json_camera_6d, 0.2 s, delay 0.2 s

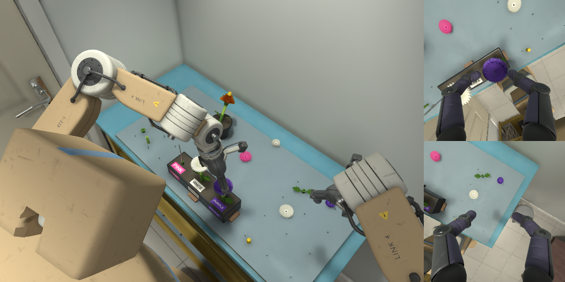R 294 150 732, 15 33 93, 94 23 -23, 67, tips 0 -42 146, 0 42 147. L 29 109 864, 21 58 79, 26 74 -62, 50, tips 0 33 146, 0 -33 147. Base. Camera 917, -4 -63 -78
{"right": {"position": [0.294, 0.150, 0.732], "rotation": [0.295, -0.914, 0.278, 0.944, 0.234, -0.233], "gripper": 0.067, "thumb": [0.000, -0.042, 0.146], "index": [0.000, 0.042, 0.147]}, "left": {"position": [0.029, 0.109, 0.864], "rotation": [0.944, -0.329, -0.007, 0.255, 0.744, -0.618], "gripper": 0.050, "thumb": [0.000, 0.033, 0.146], "index": [0.000, -0.033, 0.147]}, "base": [0.000, 0.000, 0.000]}

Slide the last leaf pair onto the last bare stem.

{"right": {"position": [0.293, 0.150, 0.732], "rotation": [0.295, -0.914, 0.278, 0.944, 0.233, -0.233], "gripper": 0.068, "thumb": [0.000, -0.043, 0.146], "index": [0.000, 0.042, 0.147]}, "left": {"position": [-0.013, 0.041, 0.879], "rotation": [0.912, -0.410, 0.005, 0.329, 0.724, -0.606], "gripper": 0.055, "thumb": [0.000, 0.036, 0.146], "index": [0.000, -0.035, 0.147]}, "base": [0.000, 0.000, 0.000]}
